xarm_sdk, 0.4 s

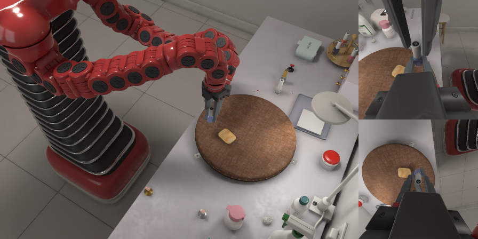R 657 73 145, 0 1 -100, -94 34 0, 32. L 657 76 90, 15 -83 -54, -98 -18 0, 21. Camera 941 -618 1129, -30 49 -82, 85 52 0
right.set_servo_cartesian([656.7, 72.7, 144.7, 179.8, 0.4, -110.1])
right.set_gripper_position(342)
left.set_servo_cartesian([656.7, 75.9, 90.2, -179.9, -57.1, -79.8])
left.set_gripper_position(222)

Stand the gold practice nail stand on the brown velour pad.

right.set_servo_cartesian([659.1, 51.0, 158.1, 178.6, 5.2, -108.7])
left.set_servo_cartesian([665.8, 83.8, 68.8, -180.1, -57.2, -78.9])
left.set_gripper_position(138)
